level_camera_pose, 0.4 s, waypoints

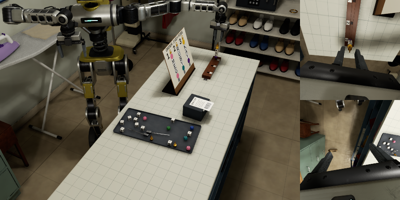R -429 781 1318, 0 100 0, 100 0 1, 110. L 408 925 1701, -1 100 -1, -84 0 55, 30. Base. Camera 1113, -2 64 77, 100 4 0
R393695579500600500600500501110 L602731675499600499416500555030 B500500500

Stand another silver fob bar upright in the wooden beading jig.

L589720647500600497401500515030
